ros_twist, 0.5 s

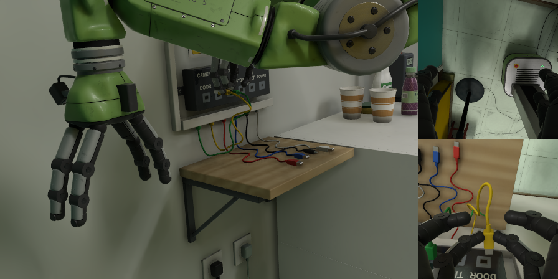R 561 -174 207, -1 0 -100, 4 100 0, 38, tips 18 -27 131, 18 27 131, -18 13 144, -18 -13 145. L 381 405 167, 0 0 -100, 0 -100 0, 126, tips 18 74 147, 18 -74 147, -18 -74 147, -18 74 147. Base. Camera -24 765 353, 56 -79 -24, -82 -56 -7

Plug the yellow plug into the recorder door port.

right_twist: {linear: {x: 0.037, y: -0.004, z: -0.026}, angular: {x: 0.00, y: 0.00, z: -0.23}}
right_gripper: {position: 0.038}
right_thumb: {thumb_x: 0.000, thumb_y: 0.000, thumb_z: 0.000}
right_index: {index_x: 0.000, index_y: 0.000, index_z: 0.000}
right_middle: {middle_x: 0.000, middle_y: 0.000, middle_z: 0.000}
right_ring: {ring_x: 0.000, ring_y: 0.000, ring_z: 0.000}
left_twist: {linear: {x: 0.000, y: 0.000, z: 0.000}, angular: {x: 0.00, y: 0.00, z: 0.00}}
left_gripper: {position: 0.126}
left_thumb: {thumb_x: 0.000, thumb_y: 0.000, thumb_z: 0.000}
left_index: {index_x: 0.000, index_y: 0.000, index_z: 0.000}
left_middle: {middle_x: 0.000, middle_y: 0.000, middle_z: 0.000}
left_ring: {ring_x: 0.000, ring_y: 0.000, ring_z: 0.000}
cmd_vel: {linear: {x: 0.000, y: 0.000}, angular: {z: 0.000}}
